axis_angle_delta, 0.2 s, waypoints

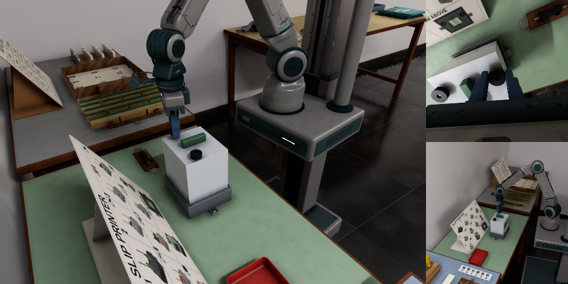R 514 8 199, 0 0 -100, -39 -92 0, 28. Base. Camera 853 616 610, -51 -66 -55, -78 62 -2

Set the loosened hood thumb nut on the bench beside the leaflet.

position: 0.0 0.1 0.6; rotation: 0.01 0.03 -1.00 0.6; gripper: 0.0
base: 0.0 0.0 0.0
